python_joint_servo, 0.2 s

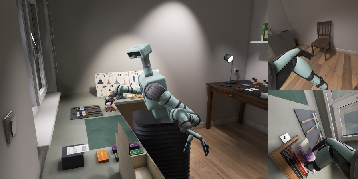R joints -5 56 9 136 53 -90 38, 406 -407 46, 10 -41 -91, 98 20 2, 23, tips 13 14 104, 13 64 105, 5 37 53. L joints -40 7 76 138 55 -118 147, -48 628 116, 23 52 -82, 91 -42 -2, 81, tips 13 10 103, 18 -89 104, 3 -90 105. Torso joints 171. Base. Camera 316 1463 649, -9 -97 -24, -100 9 -2
right.servo_j([-0.086, 0.969, 0.166, 2.373, 0.922, -1.572, 0.665])
right.gripper.move(0.023)
right.move_thumb(0.013, 0.014, 0.104)
right.move_index(0.013, 0.064, 0.105)
right.move_middle(0.005, 0.037, 0.053)
left.servo_j([-0.704, 0.121, 1.333, 2.408, 0.952, -2.054, 2.567])
left.gripper.move(0.081)
left.move_thumb(0.013, 0.010, 0.103)
left.move_index(0.018, -0.089, 0.104)
left.move_middle(0.003, -0.090, 0.105)
torso.move(0.171)
base.move(0.000, 0.000, 0.000)

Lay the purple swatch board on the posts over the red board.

right.servo_j([-0.088, 0.963, 0.162, 2.370, 0.907, -1.561, 0.658])
right.gripper.move(0.008)
right.move_thumb(0.014, 0.030, 0.102)
right.move_index(0.015, 0.049, 0.103)
left.move_middle(0.003, -0.089, 0.105)
